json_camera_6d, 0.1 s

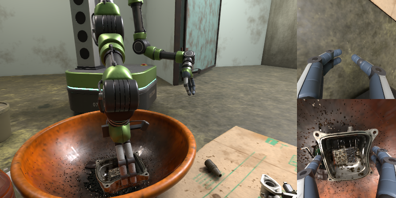R -75 195 526, 6 97 23, 35 20 -92, 124, tips 0 -71 145, 12 70 147, -12 69 146. L 245 -38 1059, 12 99 -9, -56 -1 -83, 24, tips 0 21 146, 12 -20 146, -12 -20 146. Camera 388, -1 -96 -29
{"right": {"position": [-0.075, 0.195, 0.526], "rotation": [0.935, -0.136, 0.328, 0.350, 0.196, -0.916], "gripper": 0.124, "thumb": [0.000, -0.071, 0.145], "index": [0.012, 0.070, 0.147], "middle": [-0.012, 0.069, 0.146]}, "left": {"position": [0.245, -0.038, 1.059], "rotation": [0.821, -0.154, -0.549, -0.557, -0.010, -0.830], "gripper": 0.024, "thumb": [0.000, 0.021, 0.146], "index": [0.012, -0.020, 0.146], "middle": [-0.012, -0.020, 0.146]}}

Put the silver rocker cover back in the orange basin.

{"right": {"position": [-0.075, 0.158, 0.515], "rotation": [0.935, -0.135, 0.329, 0.347, 0.146, -0.926], "gripper": 0.124, "thumb": [0.000, -0.071, 0.145], "index": [0.012, 0.070, 0.147], "middle": [-0.012, 0.069, 0.146]}, "left": {"position": [0.245, -0.038, 1.059], "rotation": [0.821, -0.154, -0.549, -0.557, -0.010, -0.830], "gripper": 0.024, "thumb": [0.000, 0.021, 0.146], "index": [0.012, -0.020, 0.146], "middle": [-0.012, -0.019, 0.146]}}
